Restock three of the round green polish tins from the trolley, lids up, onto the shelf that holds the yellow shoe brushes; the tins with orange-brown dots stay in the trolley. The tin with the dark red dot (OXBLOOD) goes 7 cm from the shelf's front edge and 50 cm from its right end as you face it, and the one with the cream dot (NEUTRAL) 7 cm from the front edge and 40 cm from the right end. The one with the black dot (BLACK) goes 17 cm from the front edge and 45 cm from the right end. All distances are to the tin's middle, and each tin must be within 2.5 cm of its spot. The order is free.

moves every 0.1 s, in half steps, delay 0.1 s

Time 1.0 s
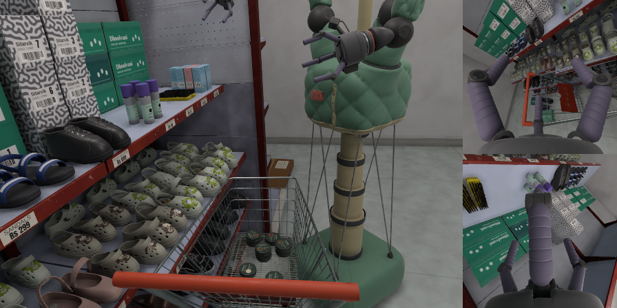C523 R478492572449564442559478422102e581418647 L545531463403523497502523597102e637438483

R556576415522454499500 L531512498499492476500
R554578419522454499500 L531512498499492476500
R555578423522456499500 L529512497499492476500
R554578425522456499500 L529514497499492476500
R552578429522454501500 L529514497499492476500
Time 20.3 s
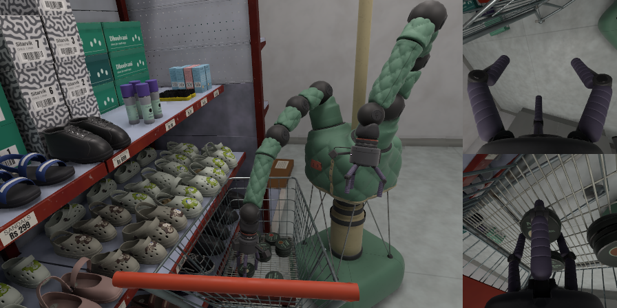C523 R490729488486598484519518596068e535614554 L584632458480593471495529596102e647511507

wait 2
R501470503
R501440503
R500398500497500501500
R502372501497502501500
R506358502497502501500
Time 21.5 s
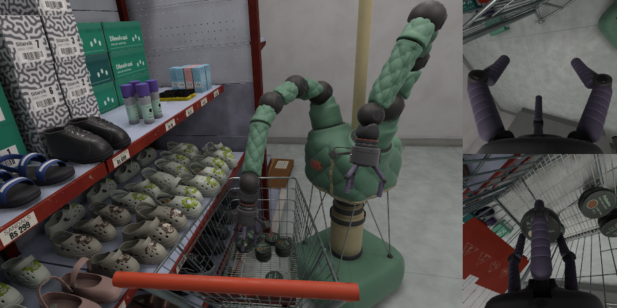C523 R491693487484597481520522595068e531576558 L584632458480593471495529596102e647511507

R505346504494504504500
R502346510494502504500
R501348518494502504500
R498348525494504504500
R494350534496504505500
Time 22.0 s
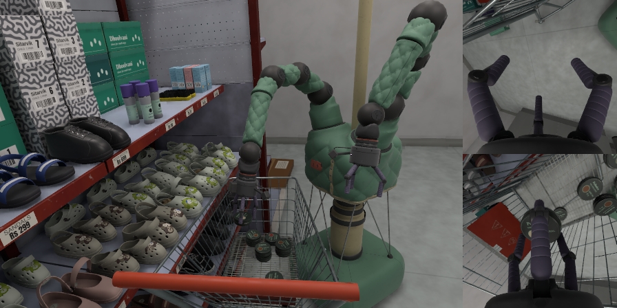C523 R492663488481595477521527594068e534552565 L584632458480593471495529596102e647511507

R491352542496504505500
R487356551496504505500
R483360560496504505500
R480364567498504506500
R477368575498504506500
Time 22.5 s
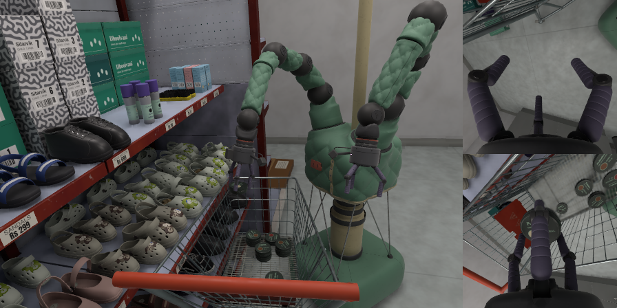C523 R490634496476594474522531592068e539531578 L584632458480593471495529596102e647511507

R476372581499504506500
R472374586499504506500
R473376589499504506500
R470378590499504506500
R471380592502504505500
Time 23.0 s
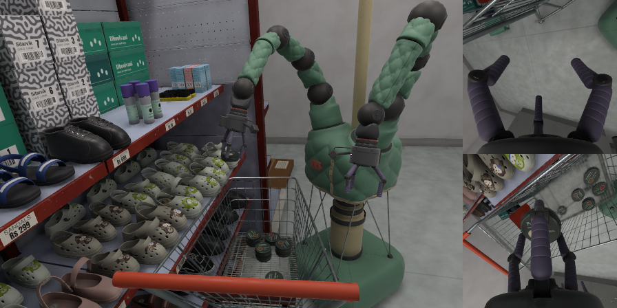C523 R485609512472592474523533591068e545517596 L584632458480593471495529596102e647511507

R471382594502504505500
R470384596503506503500
R470384596503506503500
R469386598505506504500
R468388600505506504500
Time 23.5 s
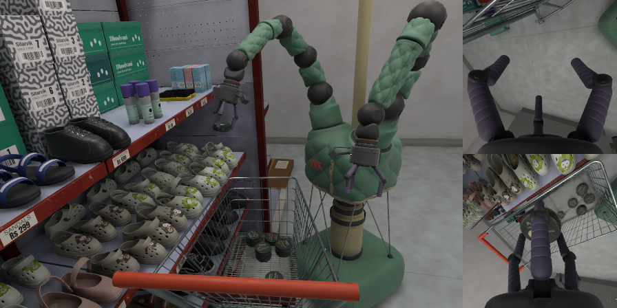C523 R479586530468591475525533591068e551508612 L584632458480593471495529596102e647511507

R463392602506506502500
R456398603506506501500
R441408601508504497500
R426418597508504497500
R408438589508504492500
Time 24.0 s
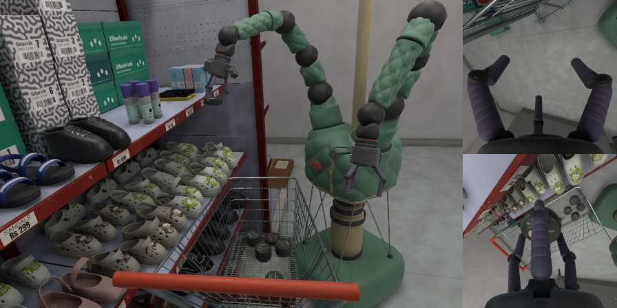C523 R470565550466592480528530591068e556504622 L584632458480593471495529596102e647511507

R389456581507504490500
R377478569506504487500
R371496558506504485500
R383522545504504485500
R399542533505502483500
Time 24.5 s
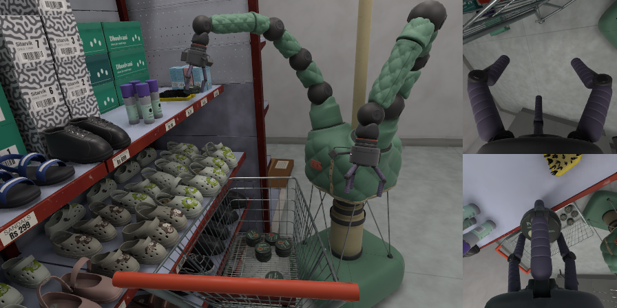C523 R448557566473595485532524592068e541512617 L584632458480593470495529596102e647511507

R431556518503500484500
R459558509501500487500
R483544504
R496524500500500496511
hold
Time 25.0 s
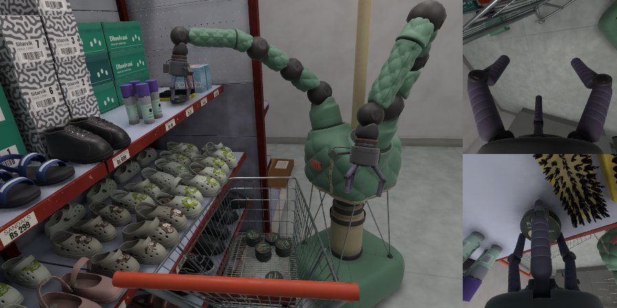C523 R434567570483598487535519592068e524528608 L584632458480593471495529596102e647511507

R502502501
hold
hold
hold
hold
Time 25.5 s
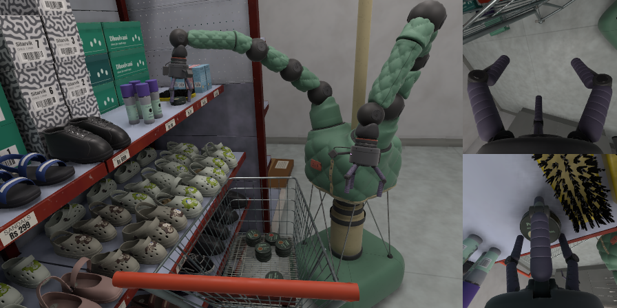C523 R434569570484598487535518592080e523529608 L584632458480593471495529596102e647511507

hold
hold
hold
R504498500
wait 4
R509470504500500504500
R518444503500502511500
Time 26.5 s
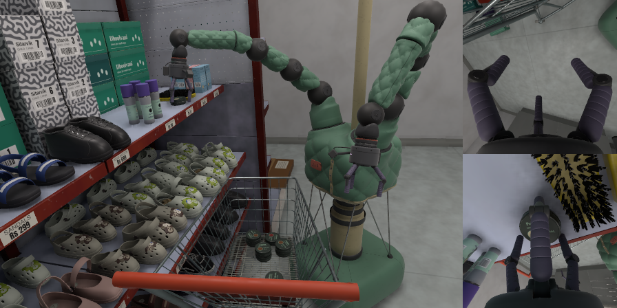C523 R434569570484598487535518592079e523529608 L584632458480593471495529596102e647511507

R547420496497502516500
R578416486497502518500
R608436470494502519500
R627462458495504517500
R632492446494504515500
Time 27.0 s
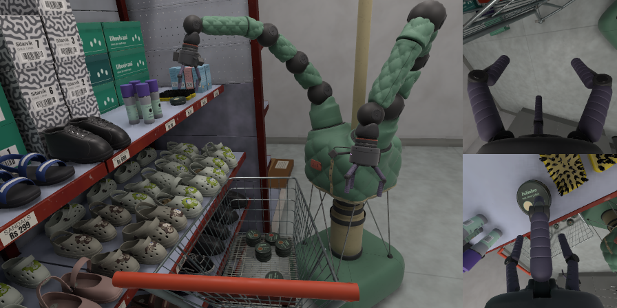C523 R446556567473595485534524591079e536515614 L584632458480593471495529596102e647511507

R631512434493504512509
R620532423492502508500
R607548413489502504500
R592564407489502500500
R579574401490502498500
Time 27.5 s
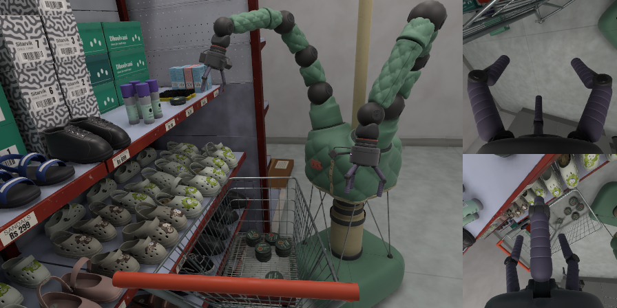C523 R470561552466592481535531589084e555504622 L584632458480593471495529596102e647511507

R569582399491500496500e494502463
R562588396491500496500e486506452
R557592396490500493500
R557594398490500493500
R553596401492502492500
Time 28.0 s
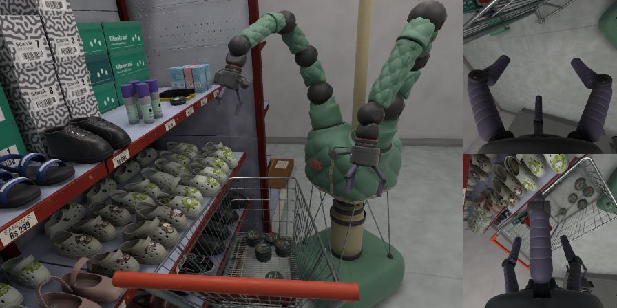C523 R483578531468592476536535586088e555504615 L584632458480593471495529596102e647511507

R553596403492502492500
R552600405494502493500
R552600405494500493500
R551602407497500492500
R550604408497500492500
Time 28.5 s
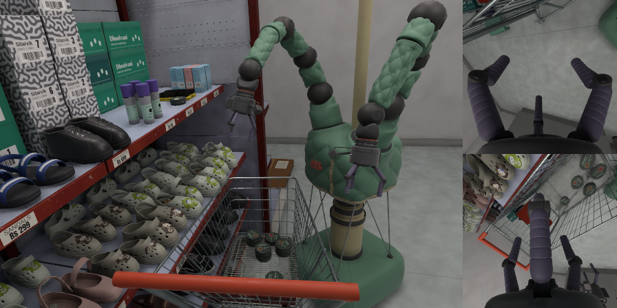C523 R493599511472592473539536584088e551510601 L584632458480593471495529596102e647511507

R549606410497502492500
R549608412497502492500
R548608414497502492500
R545612415499502491500
R545614421499502491500
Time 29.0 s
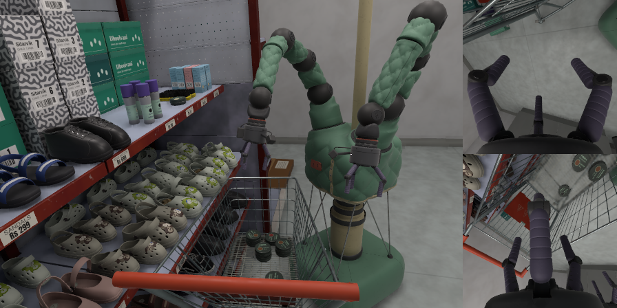C523 R503621492478593472543535584088e547521582 L584632458480593471495529596102e647511507

R542620427499502491500
R538624436501502492500
R535630443501502492500
R531634452503502493500
R527638463503502493500
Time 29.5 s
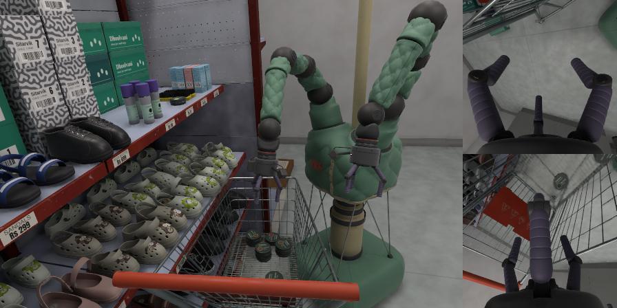C523 R511646478483595474546531583088e545538564 L584632458480593471495529596102e647511507

R522642475504504495500
R515644485504504495500
R511646494504504495500
R509646499506504496500
R507648503506504496500
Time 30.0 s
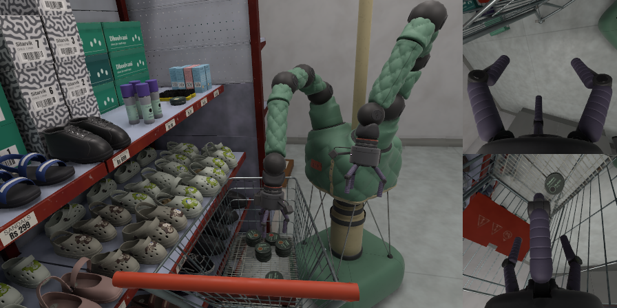C523 R515676473487597478549525583088e544559552 L584632458480593471495529596102e647511507

R507646503506502496500
R506640502503502497500
R503630503
R501608503
R501582503500500500500
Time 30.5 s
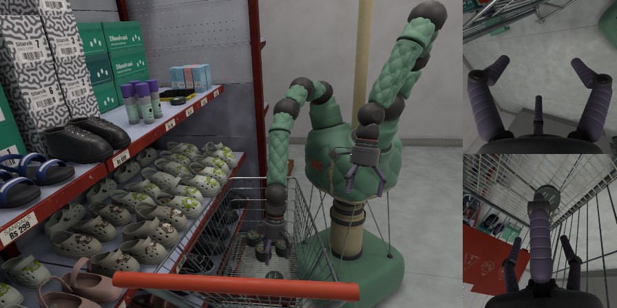C523 R516705473489598482551521583089e544585546 L584632458480593471495529596102e647511507

R499550502
hold
hold
hold
hold
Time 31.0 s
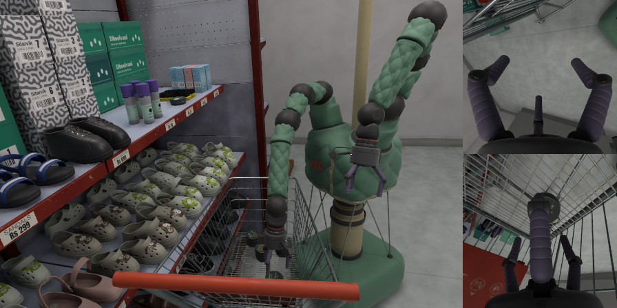C523 R516714473489598482551521583088e545596545 L584632458480593471495529596102e647511507

hold
hold
R499494502
R497494503
hold
R499496502
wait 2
R501516503
R501536503
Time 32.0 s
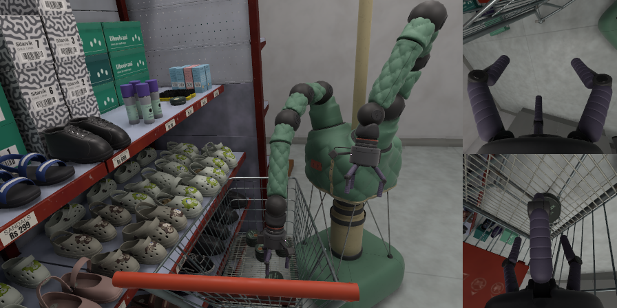C523 R516714473489598482551521583088e545596545 L584632458480593471495529596102e647511507

R502558505
R502566505
R500562504
R500552504
R501534503
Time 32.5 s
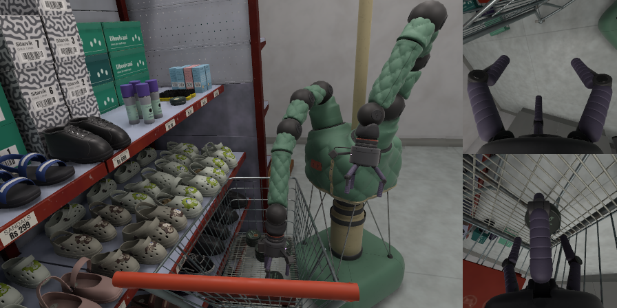C523 R516724473490598483551520583088e546607545 L584632458480593471495529596102e647511507

R501518503
hold
hold
R502498501
R502498501500500500474
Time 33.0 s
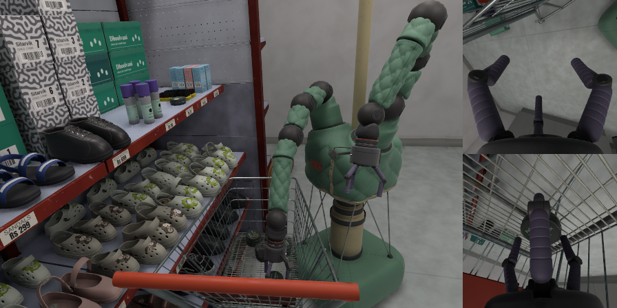C523 R516729473489598482551521583089e548612546 L584632458480593471495529596102e647511507

hold
hold
R501496503
hold
hold
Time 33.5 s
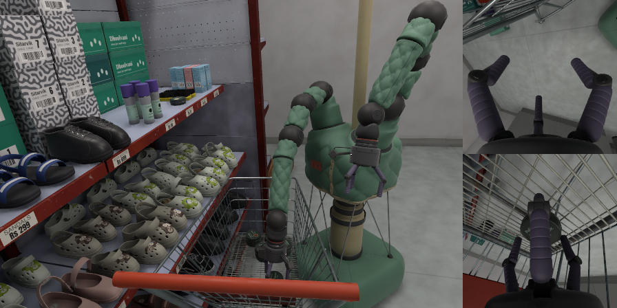C523 R516729473489598482551520583084e548613546 L584632458480593471495529596102e647511507

hold
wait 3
R501496503500500500490
hold
R503496503
hold
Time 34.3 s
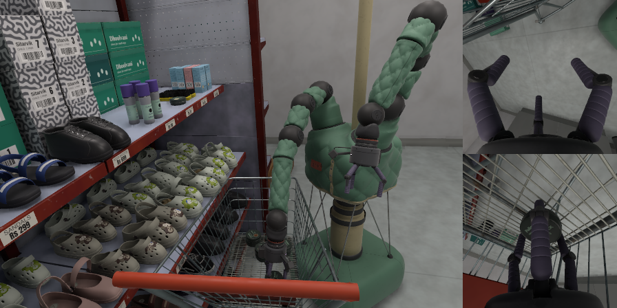C523 R516729473489598483551520583068e548613546 L584632458480593471495529596102e647511507

hold
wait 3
R501494503 L501494503
R501486503e494488498 L501486503e497490497
R499474502e496476498 L501474503e497478497
R499456502e496462498 L501458503e495462496
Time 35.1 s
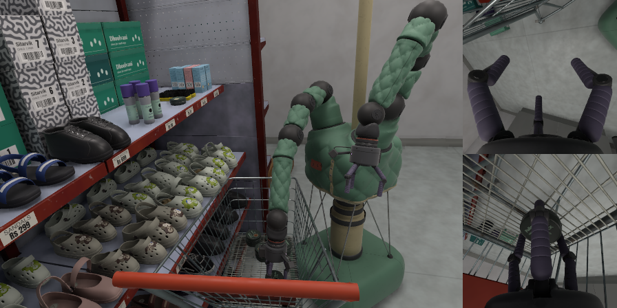C523 R516729474489598483551520583068e548612545 L584631458480593471495529596102e647510507

R499444502e500450500 L501444503e497450497
R501430503e498436499 L501432503e501440498
R501428503e498436499 L501430503e501440498
R501434503e500440500 L501434503e499444497
R501438503e500446500 L501440503e497446497
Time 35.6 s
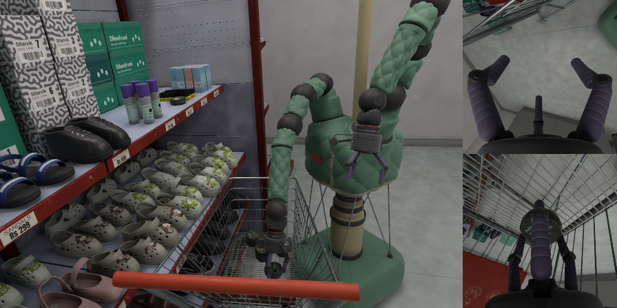C523 R516717474489598483551520583068e547600545 L584620458480593471495529596102e648500508

R502444501e502452501 L499444502e495448496
R501442503e502450501 L501444503e495448496
R499440502e502450501 L501442503e495446496
R499438502e502448501 L501440503e495444496
R499436502e502444501 L501436503e497442497
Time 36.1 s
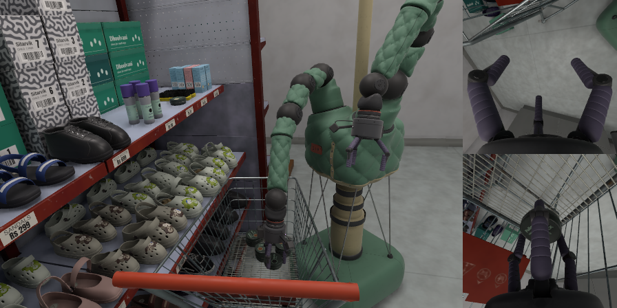C523 R516706473489598483551520583068e547589545 L584609458480593471495529596102e648489508

R501438503e502446501 L501438503e495442496
R501436503e502444501 L501436503e495442496
R502434501e502444501 L501436503e495440496
R501434503e502442501 L501434503e497440497
R501434503e502442501 L501436503e497440497
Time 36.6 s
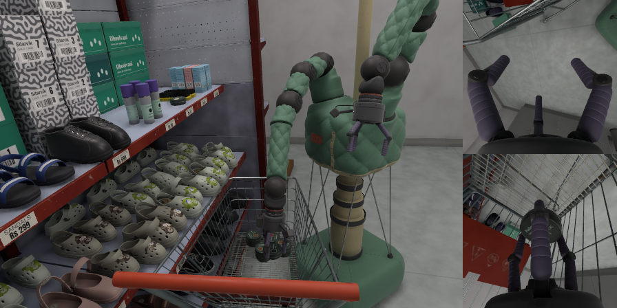C523 R516694473489598483551520583068e547577545 L584596458480593471495529596102e648477508

R501440503e502450501 L500442504e494444493
R501450503e504462502 L500452504e491452492
R501466503e506476501 L501466503e491464492
R501480503 L501480503
hold
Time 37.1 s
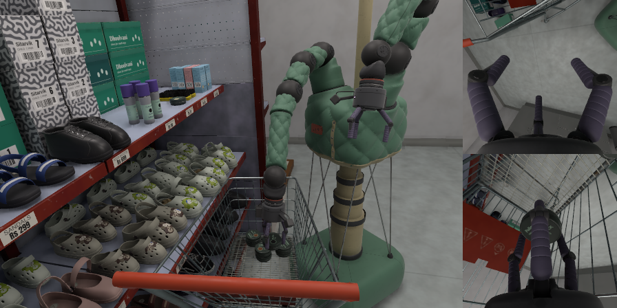C523 R516684473489598483551520583068e547567545 L584587458480593471495529596102e647466508

hold
hold
R499468502497502501500
R497438503496504500500
R491402505493508501500
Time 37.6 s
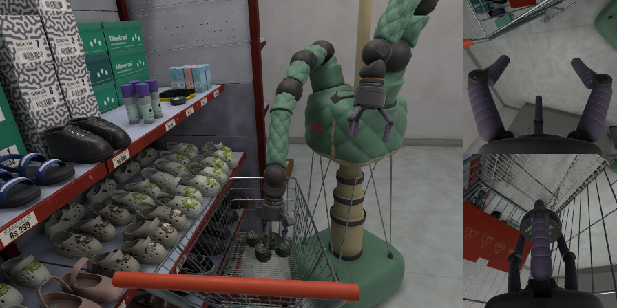C523 R516683473489598482552521583068e547565545 L584587458480593471495529596102e647465508

R490378509493510501500
R487366514493510501500
R482358521493512501500
R477356529493512501500
R473358537493514501500
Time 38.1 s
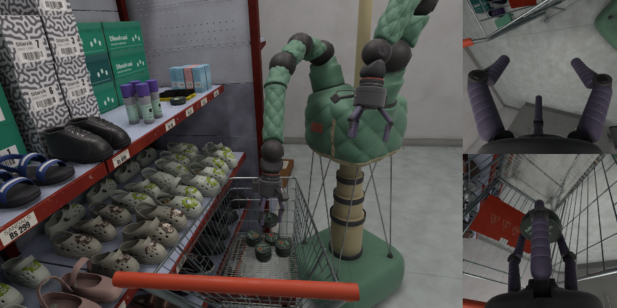C523 R513658475486596478557526578068e542541548 L584587458480593471495529596102e647465508

R470360544495514502500
R467364551495514502500
R462368558494514504500
R460372563494514504500
R455376570494514504500
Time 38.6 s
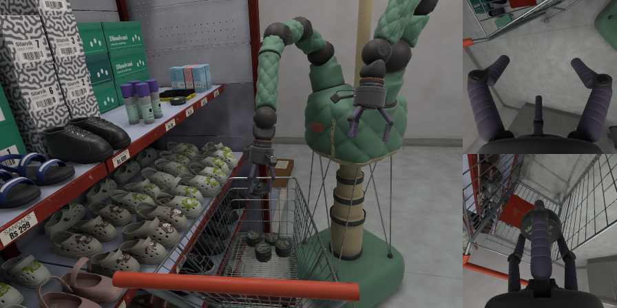C523 R506631484482595474563532571068e539515558 L584587458480593471495529596102e647465507

R452378575494514504500
R451382579494514504500
R450384581494516504500
R449386585496516505500
R449388585496516505500
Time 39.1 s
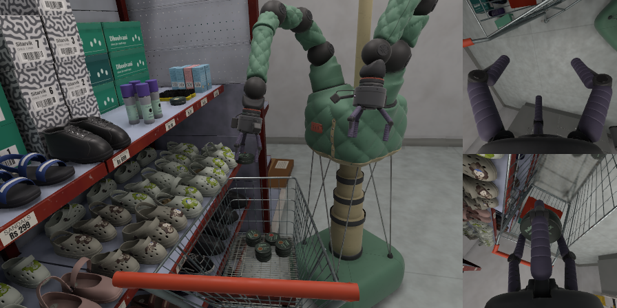C523 R497608499476593472569537563068e538495575 L584587458480593471495529596102e647465507

R448388586498516506500
R447390588498516504500
R444392589498516504500
R444392589499516502500
R444394591499516502500
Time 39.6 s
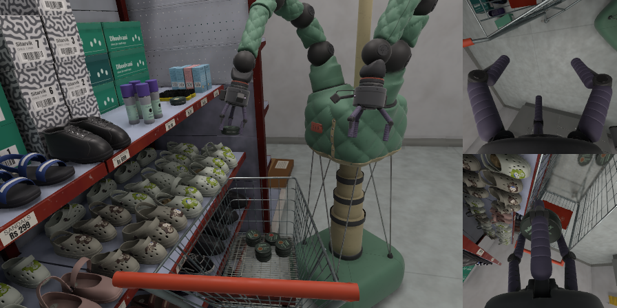C523 R486586515470591472574541554068e541481592 L584587458480593471495529596102e647465507

R445396594500518500500
R442400595502518501500
R438404593502518501500
R428410591502516501500
R419418592502516501500
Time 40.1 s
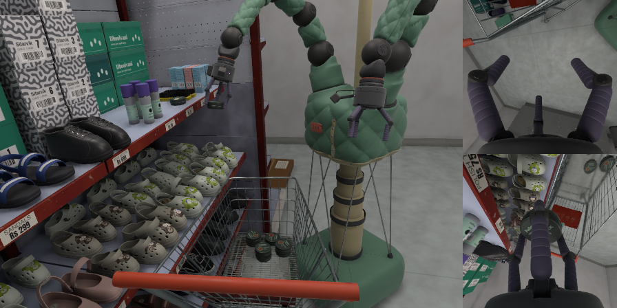C523 R474567534466591476579541545068e544471607 L584586458480593471495529596102e647465507

R407428586503516499500
R397440582504516500500
R387456576504514500500
R379468570504512500500
R373480563503512499500
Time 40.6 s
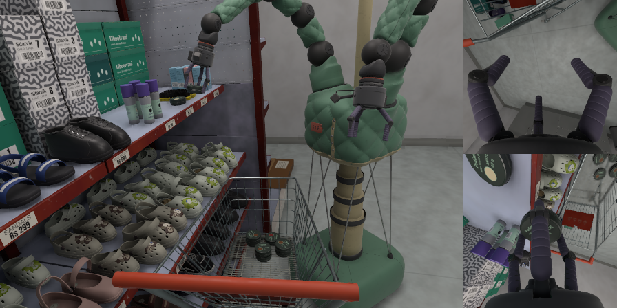C523 R454554550465592482584539537068e541470614 L584586458480593471495529596102e647465507

R369490557503510499500
R367496552503510499500
R368502550504510500500
R371510547504508500500
R380522542504508500500
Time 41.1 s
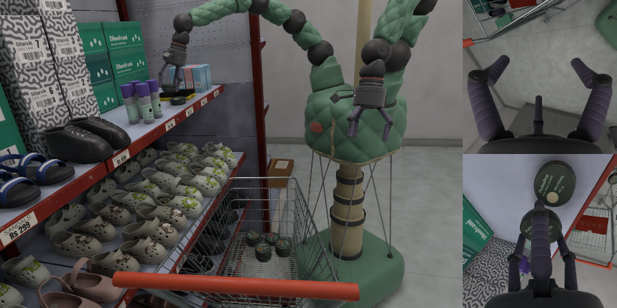C523 R427553561466593486587537532068e527481610 L584586458480593471495529596102e647465507

R400542529503506497500
R425560518
R451566507502502496500
R471560501
R486540498
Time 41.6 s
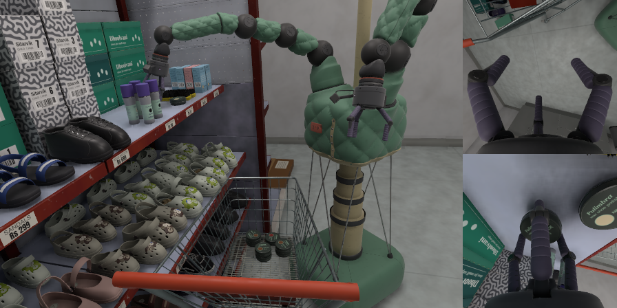C523 R409564566468594489589534530068e512504603 L584586458480593471495529596102e647465508

R496524500500500500512
hold
hold
R504498502
hold
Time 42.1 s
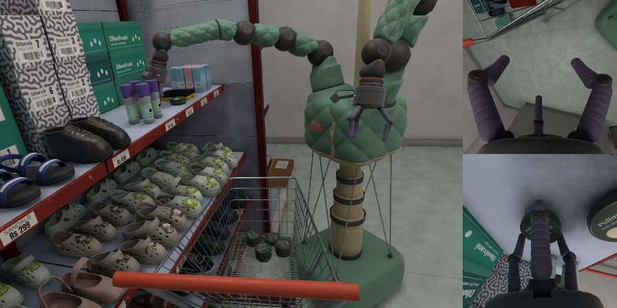C523 R408568566468594489589534530073e510510601 L584586458480593471495529596102e647465508

hold
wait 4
R506496501
hold
hold
hold
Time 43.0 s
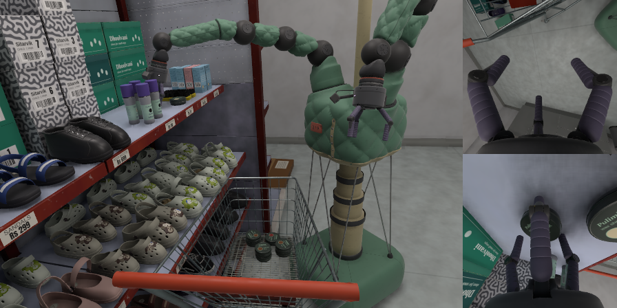C523 R408568565468594489589534530080e510509601 L584586458480593471495529596102e647465508

hold
R512474503499500502500
R525448502498500504500
R549426497498498506500
R574422490498496506500
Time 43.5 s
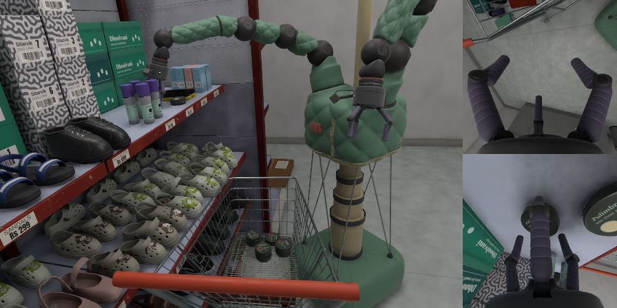C523 R410564565467594489589535530080e512506602 L584586458480593471495529596102e647465508

R601438478498492506500
R621458467498490504500
R633478459498488504500
R638488457499488502500
R639496455497488501500
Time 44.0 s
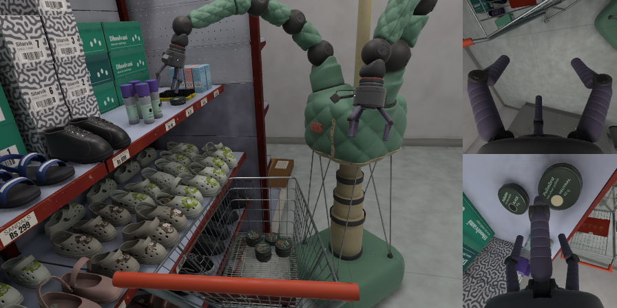C523 R431554560464592486586539534080e526483610 L584586458480593471495529596102e647465507

R639500455497486501500
R638512452499484502500
R636524452499482502508
R631542454500480500500
R624558455502480501500
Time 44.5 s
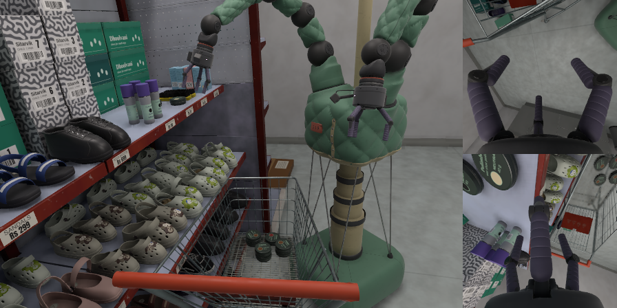C523 R458557550464591482581541543080e541470615 L584586458480593471495529596102e647465507

R612576457502478501500e517492490
R603590457502476501500e504504480
R593602460503474499500
R583610464504474500500
R578614466505474498500
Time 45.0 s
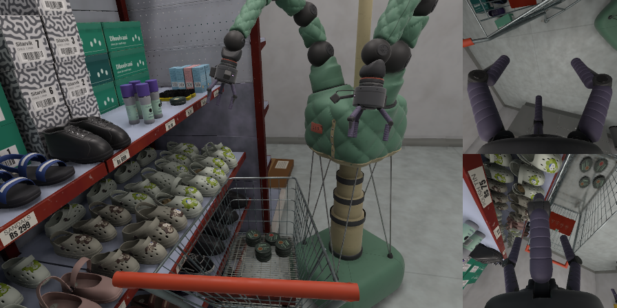C523 R479574541466592478573540556088e546469613 L584586458480593471495529596102e647466507

R575618467505474498500
R573620466506476496500
R572622468505476493500
R570622469506476492500
R569624471507476490500
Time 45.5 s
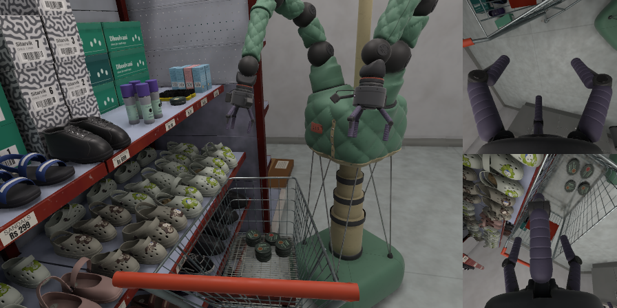C523 R494598534473593477563535569088e542478603 L584586458480593471495529596102e647466508

R566624472509476489500
R566626474510476487500
R565626476510478487500
R562626477508478486500
R558630481508478486500
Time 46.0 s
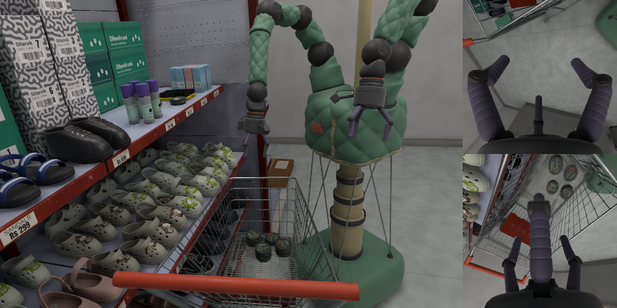C523 R507624528485597480553525581088e536493590 L584586458480593471495529596102e647466508

R556632485509478484500
R551634492511476485500e461602438
R547634496511476485500e459608439
R539636506509476484500
R531638513509476484500
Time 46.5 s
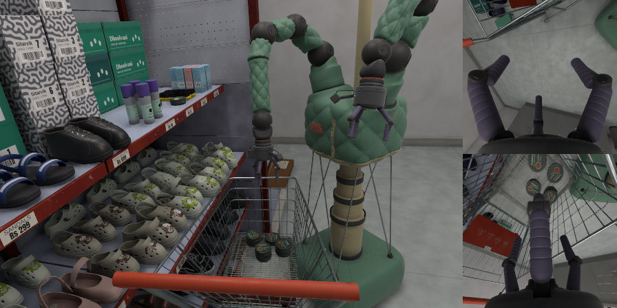C523 R517652525498599486541514590088e529513577 L584586458480593471495529596102e647466508

R523638523509476484500
R518636529510476487500
R514638532510478487500
R510638533507480488500
R507634525506484492500
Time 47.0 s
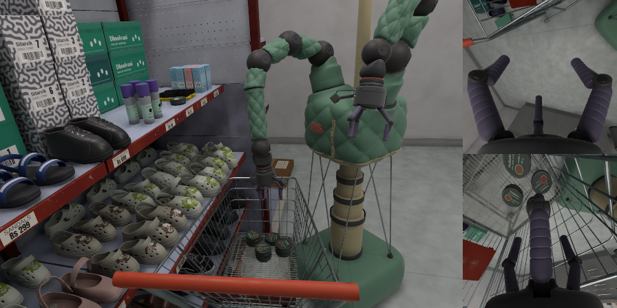C523 R521680529511599494527503596088e522539572 L584586458480593471495529596102e647466508

R505626519502488494500
R503606512502492496500
R501582507
R501552503
hold
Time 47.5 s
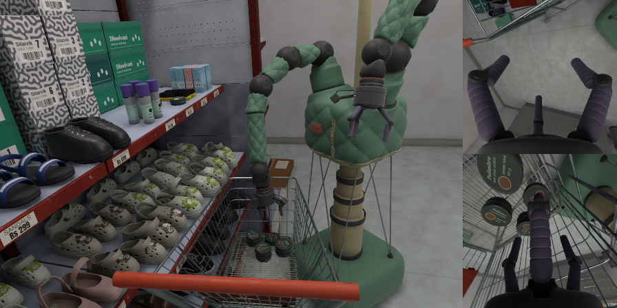C523 R522703532516599497520500598088e522563572 L584586458480593471495529596102e647466508

hold
hold
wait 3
R499496502
R497496501
hold
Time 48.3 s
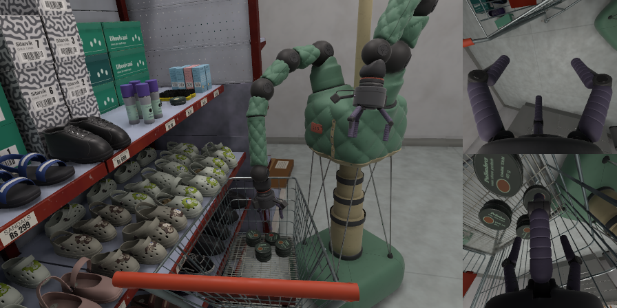C523 R522706532516599497520500598088e523567572 L584586458480593471495529596102e647466508

hold
hold
R501498503
R501506503e498510499 L501504503e496508494
R501520503e498524499 L501518503e496522494
R501534503e499538497 L501534503e495536496
